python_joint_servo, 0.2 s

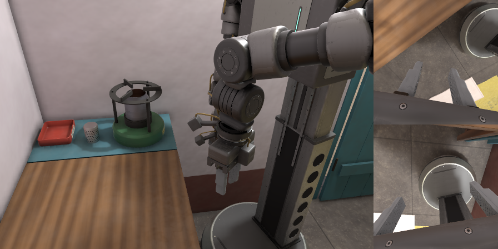R joints 10 -4 -61 102 20 -111 42, 311 44 96, 0 0 -100, 0 -100 0, 110. L joints 107 38 -119 117 -68 3 101, 466 271 296, 0 0 -100, -91 -40 0, 45. Torso joints 887. Base. Camera 780 649 756, -40 -74 -54, -88 47 2
right.servo_j([0.180, -0.067, -1.069, 1.778, 0.349, -1.944, 0.739])
right.gripper.move(0.110)
left.servo_j([1.862, 0.656, -2.079, 2.047, -1.182, 0.060, 1.760])
left.gripper.move(0.045)
torso.move(0.887)
base.move(0.000, 0.000, 0.000)

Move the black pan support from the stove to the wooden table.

right.servo_j([0.179, -0.064, -1.076, 1.784, 0.348, -1.946, 0.747])
left.servo_j([1.865, 0.660, -2.078, 2.060, -1.183, 0.056, 1.768])
base.move(0.050, 0.000, -0.001)
